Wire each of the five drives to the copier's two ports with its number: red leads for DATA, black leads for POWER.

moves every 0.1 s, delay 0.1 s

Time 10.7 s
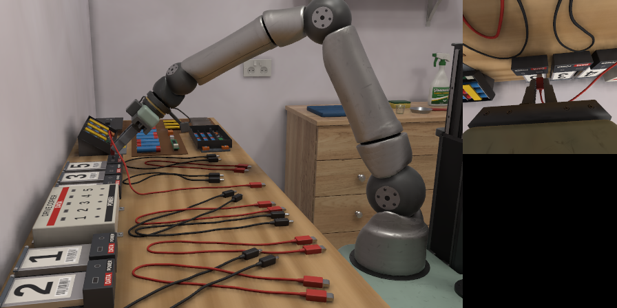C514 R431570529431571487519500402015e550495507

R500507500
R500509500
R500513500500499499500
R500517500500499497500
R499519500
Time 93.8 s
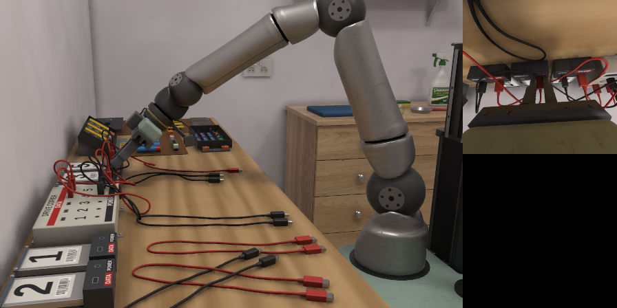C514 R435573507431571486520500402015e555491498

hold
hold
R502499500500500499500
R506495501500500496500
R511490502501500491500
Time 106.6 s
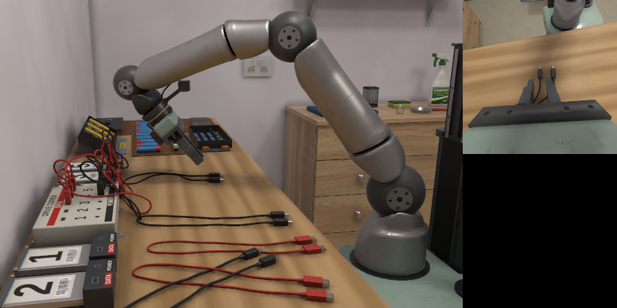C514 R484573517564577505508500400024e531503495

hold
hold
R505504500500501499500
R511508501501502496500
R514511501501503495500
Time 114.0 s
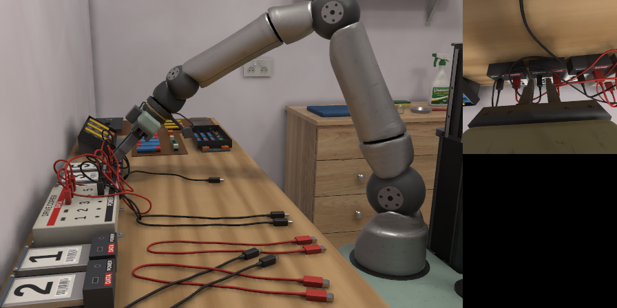C514 R435571516434574487519500402024e553492500

R519484503503502482500
R520486503503502482500
R521488502503502482500
R522489501503502482500
R523490499503501482500
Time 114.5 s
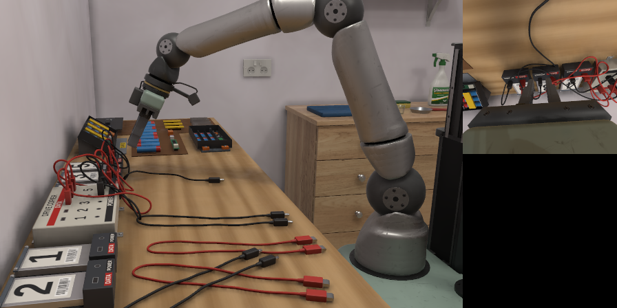C514 R445563518460592493516500401024e553491495

R524493498503501482500
R524496496503502482500
R524498495502502482500
R523501494502501482500
R523503493502501482500
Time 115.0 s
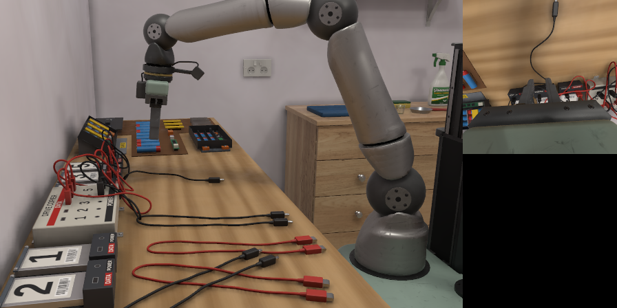C514 R460559516496600500512500401024e548493493

R523506491502502481500
R522508491502502481500
R521509491502501482500
R522510492501501482500
R521513493501502482500
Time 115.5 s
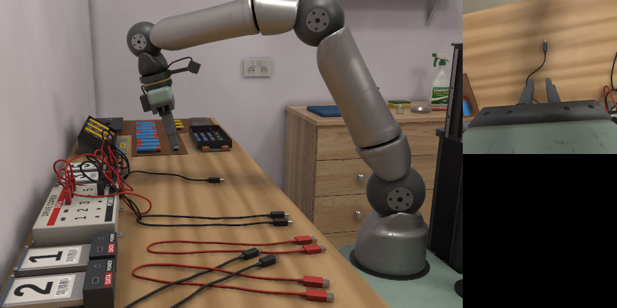C514 R472563511531595503509500400024e541496492

R519515494502502482500
R518515495501502483500
R515516497501501484500
R511513498501501487500
R508509498500501491500
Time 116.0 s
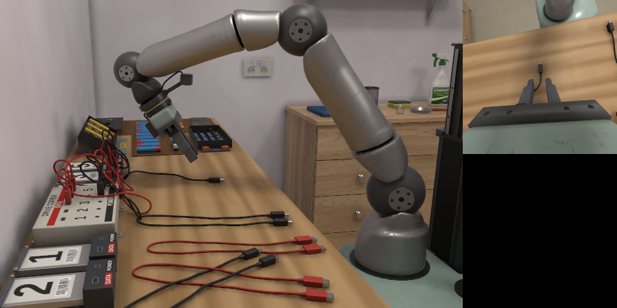C514 R482571509559580504506500400024e533501491

R505505500
R502502500500500498500
hold
hold
hold
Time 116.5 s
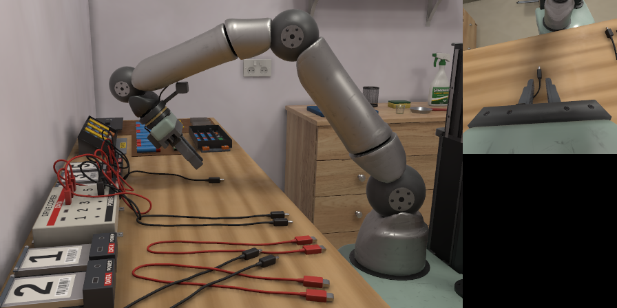C514 R484573508564576503505500400024e531502492

R505504501500501498500
R511508501500501496500
R515511502501501495500
R515512501501501496500
R511513501500501497500
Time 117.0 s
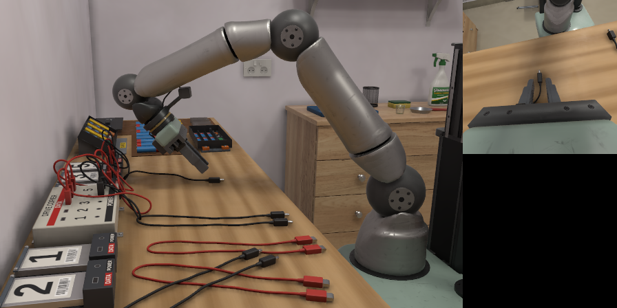C514 R489577509569573503504500400024e532502492

R507512501
R504509500
R503505500
R501502500
hold
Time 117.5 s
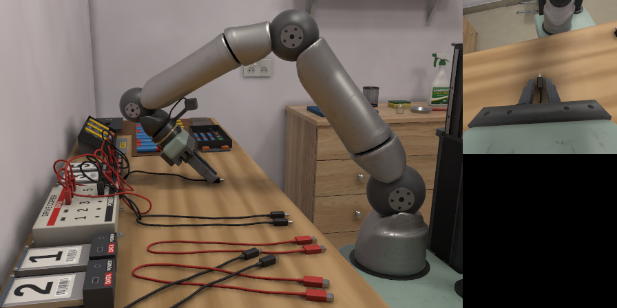C514 R492581509570571502503500400024e531502492

R499500500500500500476
hold
R500500500
hold
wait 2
R499492499500500503500
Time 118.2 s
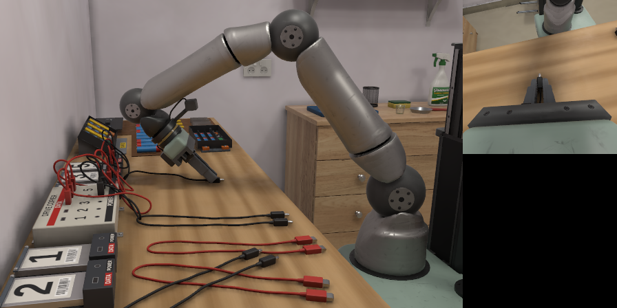C514 R492581509570571502503500400011e531502492

R497483498500499506500
R494479490499499512500
R491480480499498516500
R489482474499498517500
R487486470499499517500
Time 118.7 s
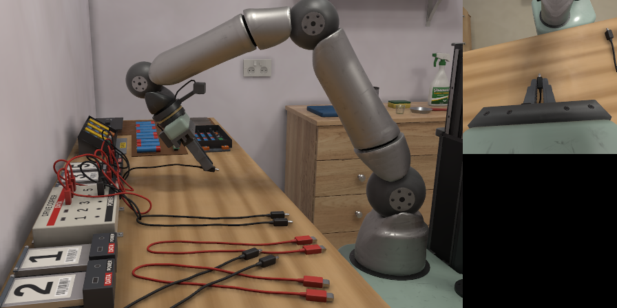C514 R488572502552585503506500400011e543495489

R487488468499498518500
R488488468499498518500
R487489469498498518500
R486489468498498518500
R485489469498499518500
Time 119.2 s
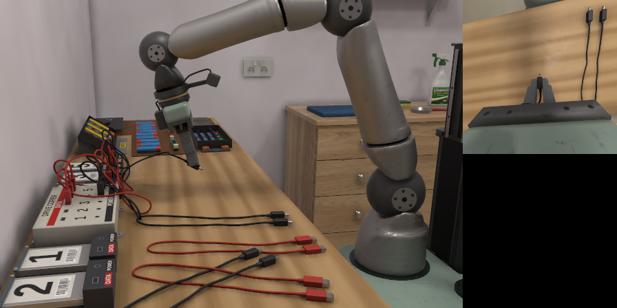C514 R481566486523597502509500400011e554490485

R485490470498498518500
R484491471498498518500
R482492471497498518500
R480493473497498518500
R479493474497498518500
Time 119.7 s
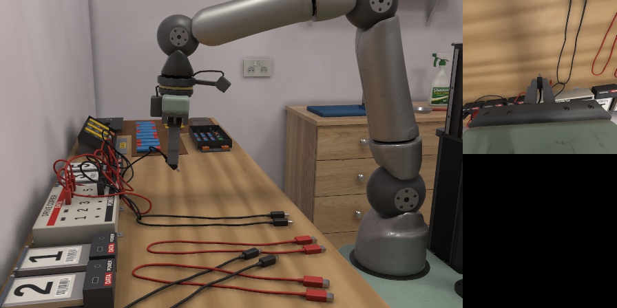C514 R471560468486599498513500401011e567487483

R477495476498498518500
R474496478498498518500
R471498480497498519500
R470500482496498518500
R470502483497498518500
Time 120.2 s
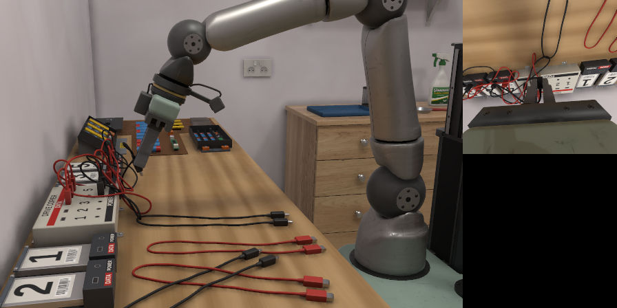C514 R458559457457590493516500401011e569486482

R470505485497499518500
R476510489497499516500
R482514493497499513500
R489514496498499509500
R494512499499499506500
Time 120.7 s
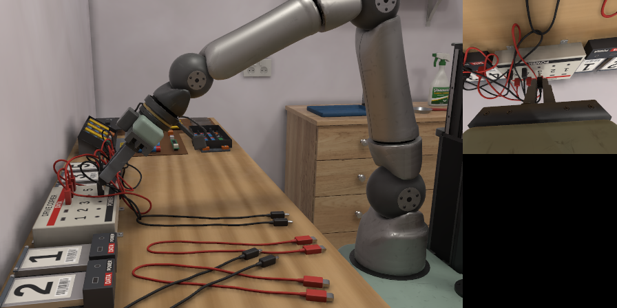C514 R444564450432573487519500402011e565487480

R497507500
R499503500500500501500
hold
R500501500
hold
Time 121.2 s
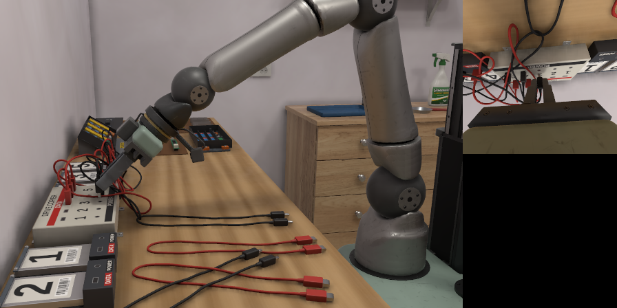C514 R444566450430570486519500402011e564487480

hold
R500501500
R500503500
R501506500
R501507500
R500509501
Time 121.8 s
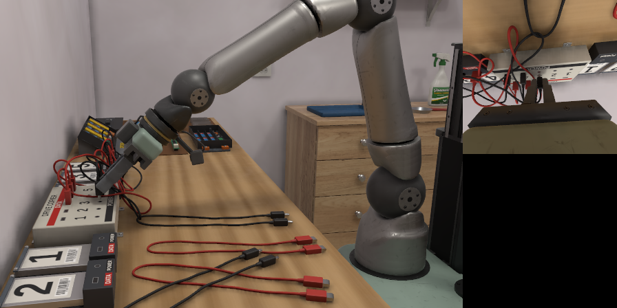C514 R444568450430571486519500402011e563488480

R499512501
R499516500501500498500
R499518500
R499515500501500497500
hold
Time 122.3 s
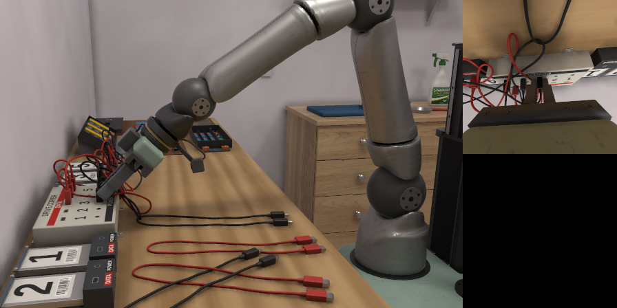C514 R444570450429569486519500402011e562488479

R500510500500500497500
R500505500500500498500
R500501500
R500498500
hold
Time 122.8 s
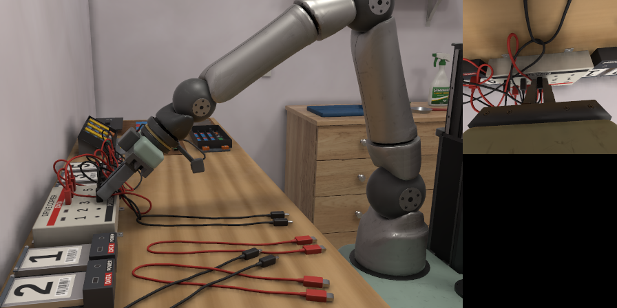C514 R444570450430570486519500402011e562488479

hold
R500498500500500501513
hold
hold
hold
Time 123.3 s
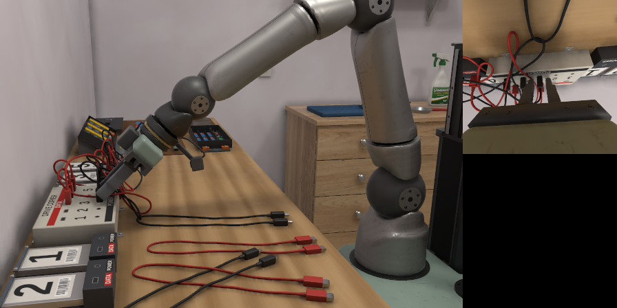C514 R443570450430570486519500402024e562488479

R501499500
R505496501501500497500
R511491502501500493500
R518484504502499489500
R525480504503499485500
R531482501504499482500
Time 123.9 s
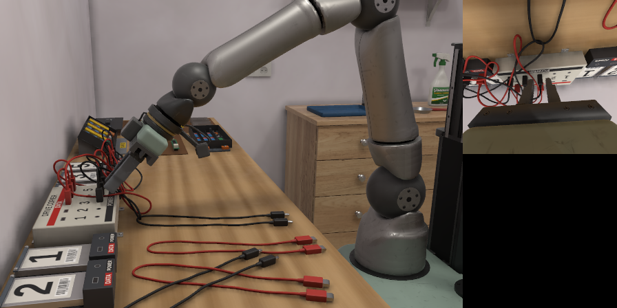C514 R448566451437577487520500402024e566487481

R534486498504499482500
R536490496504499482500
R537493495504499482500
R536496493504499482500
R537498491504499481500
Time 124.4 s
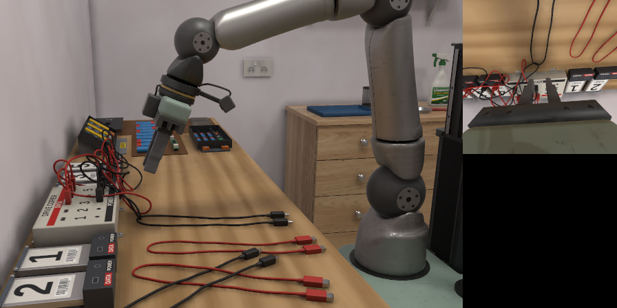C514 R469558450469595493522500402024e572486481

R536501489504500481500
R535502487505500482500
R535505485505499482500
R534506483504499482500
R533508483504499482500
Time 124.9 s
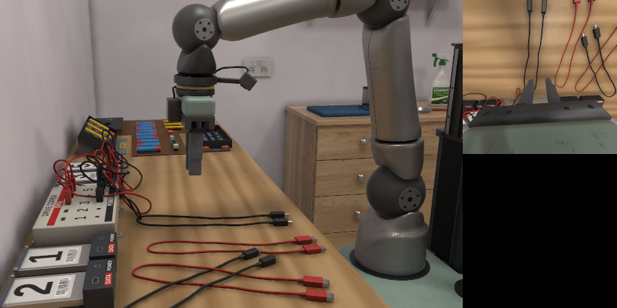C514 R489559443503600501523500403024e568487479

R532509482505499482500
R531510482505499482500
R532510482504499482500
R532512484504500482500
R532514486504500482500
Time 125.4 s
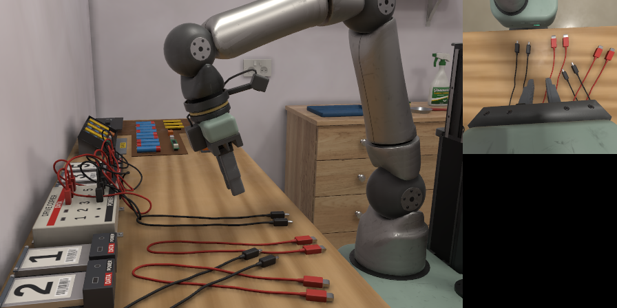C514 R506564433536593509525500403024e559489474

R531516488504499483500
R528517491504499484500
R521514495503500488500
R514509497502500492500
R508505498501500496500
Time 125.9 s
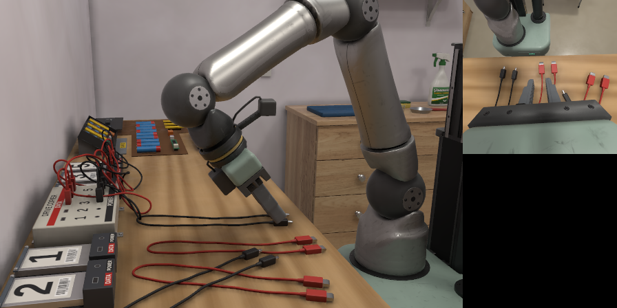C514 R521572428560579516526500403024e552492470

R503503499500500498500
R501500500
hold
hold
R505504502501500498500
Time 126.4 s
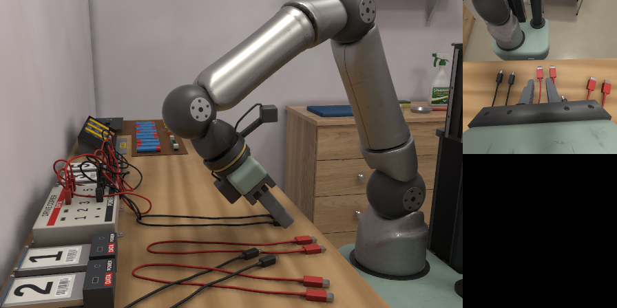C514 R522573428562577516526500403024e551492469

R511508503502501496500
R514511504502502495500
R514512504501501495500
R511512503501501496500
R508511502
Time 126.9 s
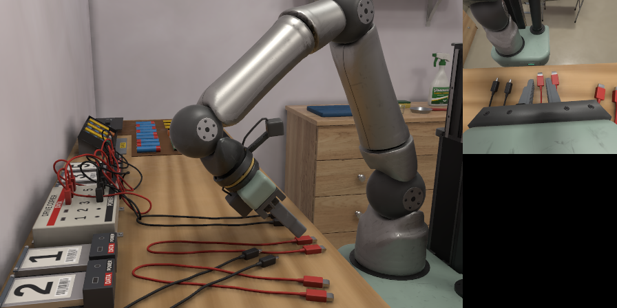C514 R528578429568571517524500403024e551493469

R505509501
R502506500
hold
hold
R500500500500500500476
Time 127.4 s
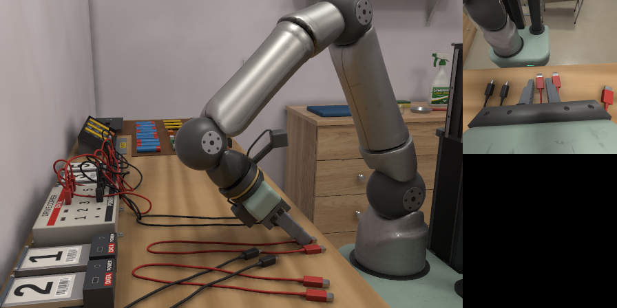C514 R530581430569571517524500403024e550493469

hold
hold
hold
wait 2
R499491500499500503500
R496482500498500506500
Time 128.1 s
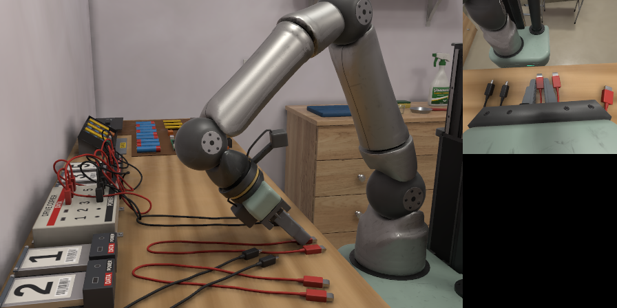C514 R530581430569571517524500403015e550493469

R485476502497500511500
R472475503497500514500
R464476505496501517500
R460479506496501518500
R459480506496500518500
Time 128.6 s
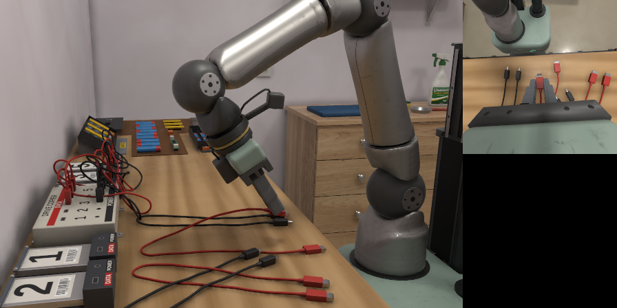C514 R515567432546588511523500403015e560489474

R459482505496500517500
R459483504496501517500
R458484504496501518500
R458486503496500519500
R458489501496500518500
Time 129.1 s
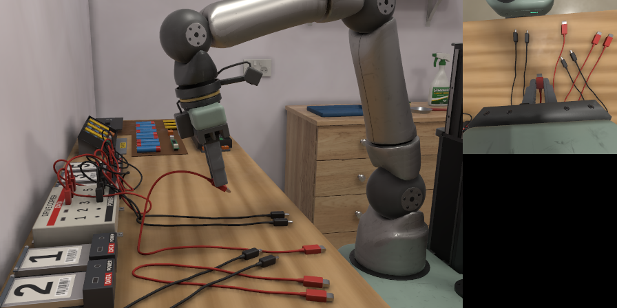C514 R492558434514599503522500402015e562488476

R457491500496501518500
R456492500496501518500
R456494499496500518500
R455497497496500518500
R455498496496501518500
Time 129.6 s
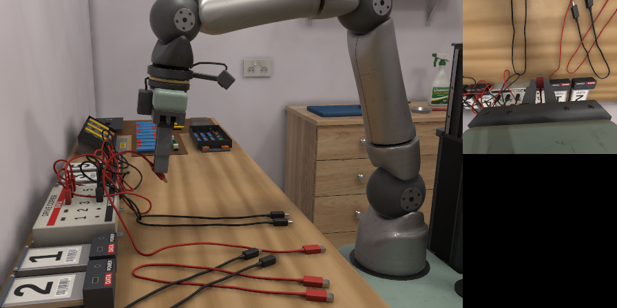C514 R467554434480598496521500402015e560489476

R456499495496501518500
R456502495496500519500
R457504495496500519500
R459507495496501518500
R463512495496501517500
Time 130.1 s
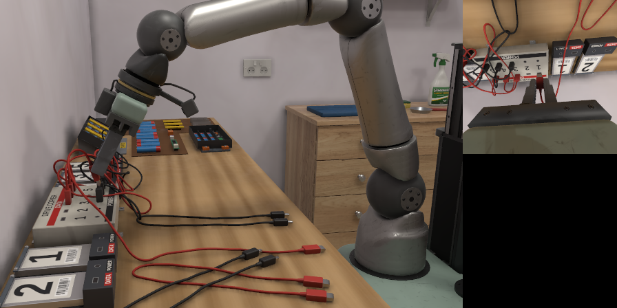C514 R443555431449585490520500402015e555491474

R473520497496500516500
R484525498497500514500
R492522498498500510500
R497516498499500505500
R499509499499500502500
